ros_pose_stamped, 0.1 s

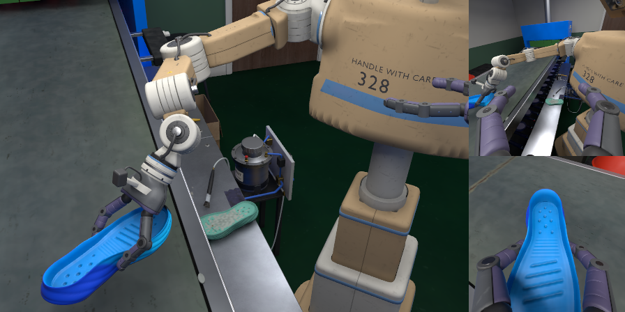R 653 -363 129, 71 -22 -66, -29 -96 0, 61, tips 0 -40 145, 0 37 147. L 355 46 394, -40 -89 -22, -90 42 -5, 106, tips 0 62 146, 0 -61 147. Camera 1057 88 742, -72 -37 -59, -46 89 0
right_pose: {position: {x: 0.6533, y: -0.3631, z: 0.1294}, orientation: {x: 0.902, y: -0.136, z: 0.405, w: 0.060}}
right_gripper: {position: 0.0607}
right_thumb: {thumb_x: 0.0000, thumb_y: -0.0403, thumb_z: 0.1451}
right_index: {index_x: 0.0000, index_y: 0.0370, index_z: 0.1466}
left_pose: {position: {x: 0.3546, y: 0.0458, z: 0.3936}, orientation: {x: 0.406, y: -0.666, z: 0.352, w: 0.517}}
left_gripper: {position: 0.1065}
left_thumb: {thumb_x: 0.0000, thumb_y: 0.0617, thumb_z: 0.1464}
left_index: {index_x: 0.0000, index_y: -0.0614, index_z: 0.1470}

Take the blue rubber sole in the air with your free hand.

right_pose: {position: {x: 0.6241, y: -0.3177, z: 0.1462}, orientation: {x: 0.910, y: -0.034, z: 0.414, w: 0.010}}
right_gripper: {position: 0.0452}
right_thumb: {thumb_x: 0.0000, thumb_y: -0.0280, thumb_z: 0.1438}
right_index: {index_x: 0.0000, index_y: 0.0139, index_z: 0.1415}
left_pose: {position: {x: 0.3702, y: 0.0330, z: 0.3774}, orientation: {x: 0.422, y: -0.683, z: 0.328, w: 0.497}}
left_gripper: {position: 0.0867}
left_thumb: {thumb_x: 0.0000, thumb_y: 0.0574, thumb_z: 0.1470}
left_index: {index_x: 0.0000, index_y: -0.0507, index_z: 0.1476}
